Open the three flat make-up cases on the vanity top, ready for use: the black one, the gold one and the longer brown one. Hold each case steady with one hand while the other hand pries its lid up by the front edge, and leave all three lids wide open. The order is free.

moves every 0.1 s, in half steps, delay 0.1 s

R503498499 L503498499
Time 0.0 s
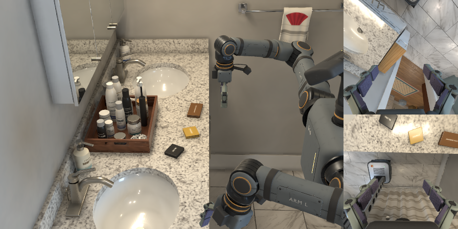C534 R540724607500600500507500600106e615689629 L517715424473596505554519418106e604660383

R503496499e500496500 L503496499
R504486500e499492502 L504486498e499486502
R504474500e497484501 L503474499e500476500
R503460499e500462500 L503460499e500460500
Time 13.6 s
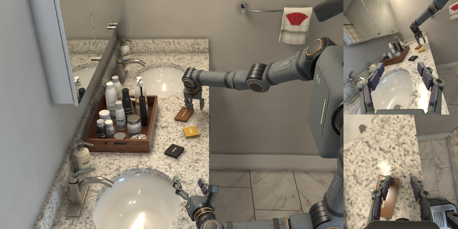C534 R514771672508590543598501479051e573697601 L501744513472495596587541527084e596729451

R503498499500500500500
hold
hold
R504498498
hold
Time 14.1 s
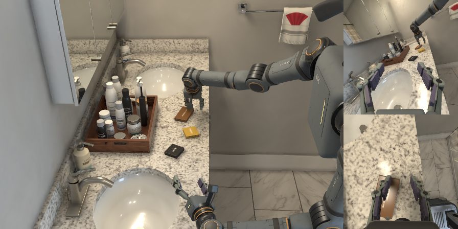C534 R514771672507590543598502479050e573698601 L501744513472495596587541527084e596729451

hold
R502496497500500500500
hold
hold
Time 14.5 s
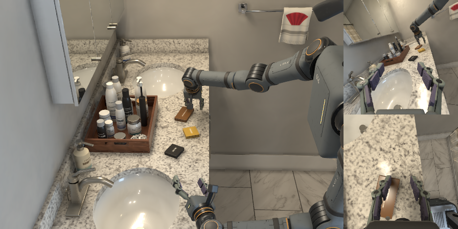C534 R514771672508590543598502479050e573698601 L501744513472495596587541527084e596729451

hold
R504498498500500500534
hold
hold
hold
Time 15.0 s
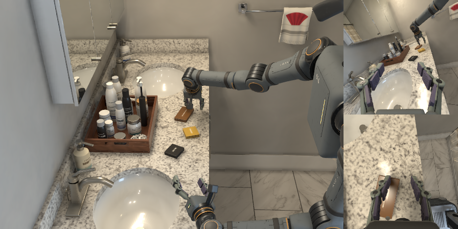C534 R514771672508590543598502479057e573698601 L501744513472495596587541527084e596729451

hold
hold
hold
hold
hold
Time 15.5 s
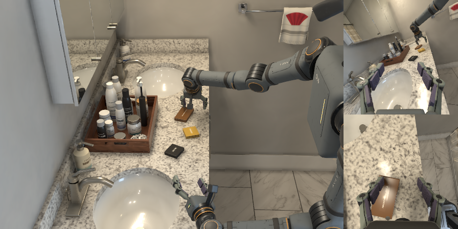C534 R514771672508590543598502479084e573698601 L501745513472496596587541527084e596729451

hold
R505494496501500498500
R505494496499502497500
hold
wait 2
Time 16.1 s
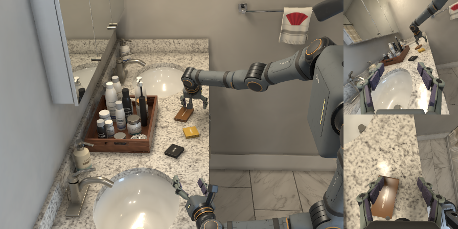C534 R514770672509590543598500479084e572697601 L501745513472496596587541527084e596729451

hold
R495490492502504504500
R482486487505508510460
R462482481507514519460
R447482476510518525460
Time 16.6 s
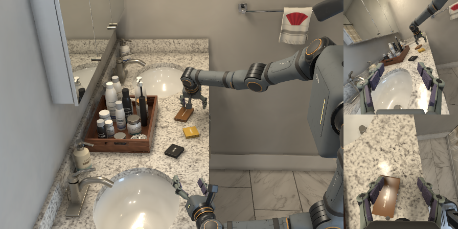C534 R513770671508590543597503477084e572697601 L501744513472496596587541527084e596729451

R439482473509520527460
R442486473509518527460
R455494478507514523470
R467506484505510518500
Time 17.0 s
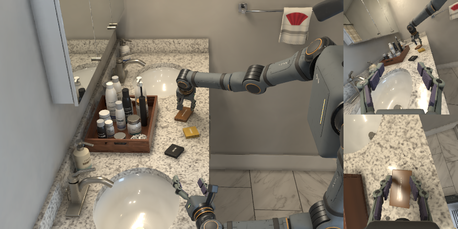C534 R502767667499588548592520466032e569698597 L501745513472496596587541527084e596729451

R483514489502506511500
R496516491
R514510492
R530508493
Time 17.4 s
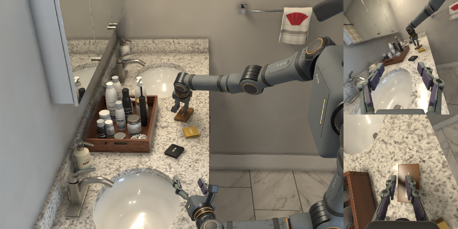C534 R498769666496587550589526463023e567696596 L501744513472496596587541527084e596729451

R541506495
R545504496
R545502496 L503498499
R545500496
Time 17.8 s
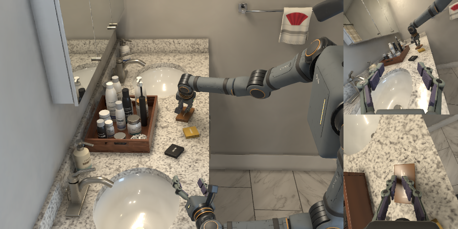C534 R504770665495587550589526463022e578704598 L501745513472495596587541527084e596729451

R546500494
R544496494
R533490497
R518482497498500499540
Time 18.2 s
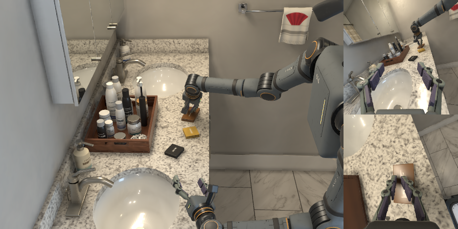C534 R510770665495587550589526463022e585707600 L502745513472495596587541527084e596729451

R508484491497500493540
R500490481496500488540
R499496468493500481540
R497500460491500477531
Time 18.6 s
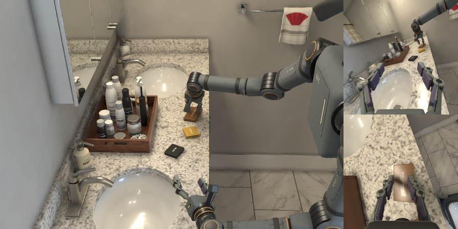C534 R512768664498587549590523463043e586707601 L502744513472496596587541527084e596729451

R498502458490500475500
R497502460490500475500
R498500466492500479500
R498500470494500484500
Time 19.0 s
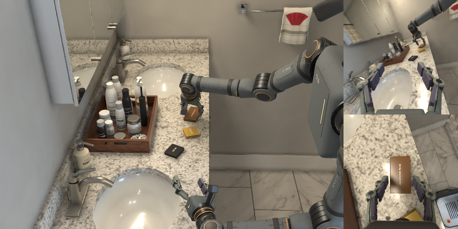C534 R511769657511590543592507462072e575704596 L501745513472496596587541527084e596729451

R501498479495500490500
hold
hold
hold
